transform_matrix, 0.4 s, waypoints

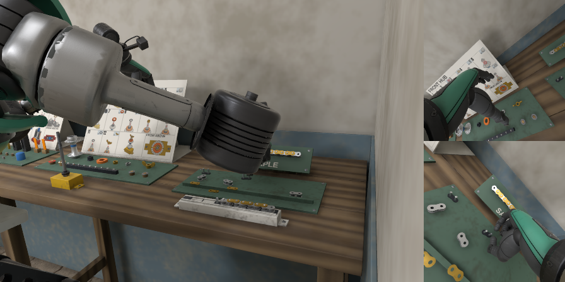R 600 -311 22, 0 1 -100, 97 26 0, 6, tips 17 32 106, 18 62 108, 7 43 74, -10 40 66, -21 39 60. L 589 24 223, 0 0 -100, -100 0 0, 96, tips 15 12 123, 21 -106 124, 4 -106 125, -13 -107 122, -28 -104 102. Base. Camera -210 -598 370, 86 43 -28, 43 -90 -6
right matrix: -0.258 0.966 0.000 0.600 0.966 0.258 0.010 -0.311 0.010 0.002 -1.000 0.022; gripper: 0.006; thumb: 0.017 0.032 0.106; index: 0.018 0.062 0.108; middle: 0.007 0.043 0.074; ring: -0.010 0.040 0.066; little: -0.021 0.039 0.060
left matrix: 0.000 -1.000 0.000 0.589 -1.000 0.000 0.000 0.024 0.000 0.000 -1.000 0.223; gripper: 0.096; thumb: 0.015 0.012 0.123; index: 0.021 -0.106 0.124; middle: 0.004 -0.106 0.125; ring: -0.013 -0.107 0.122; little: -0.028 -0.104 0.102
base: 0.000 0.000 0.000

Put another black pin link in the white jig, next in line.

right matrix: -0.251 0.968 -0.001 0.599 0.968 0.251 0.007 -0.303 0.007 0.001 -1.000 0.012; thumb: 0.017 0.031 0.107; middle: 0.007 0.043 0.073; ring: -0.010 0.040 0.065
left matrix: 0.001 -1.000 -0.001 0.589 -1.000 -0.001 0.000 0.024 0.000 0.001 -1.000 0.223
